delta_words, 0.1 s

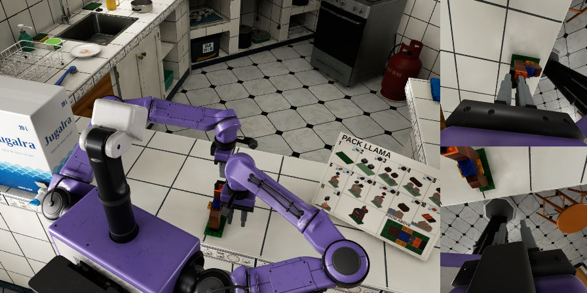R 63 873 697, 0 100 0, 97 0 -24, 29. L 29 874 900, 0 100 1, -25 1 -97, 14. Base. Camera 1084, 1 65 76, 100 -2 0

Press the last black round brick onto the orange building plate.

R right 0 tipaway 0 L left 2 down 4 near 23 tipaway 0 close 14 B500500500
